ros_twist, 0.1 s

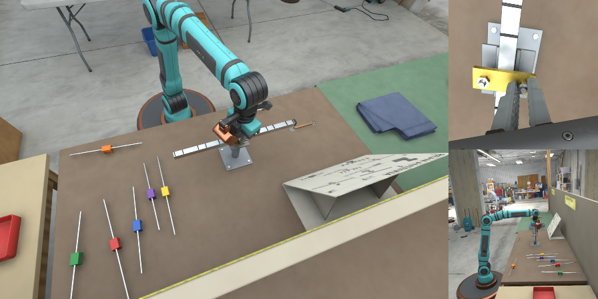R 716 92 169, 0 0 -100, 97 26 0, 12. Camera 1066 -164 788, -46 25 -85, 44 90 3

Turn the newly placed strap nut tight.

twist: {linear: {x: -0.001, y: 0.004, z: -0.001}, angular: {x: 0.00, y: 0.00, z: -2.01}}
gripper: {position: 0.000}
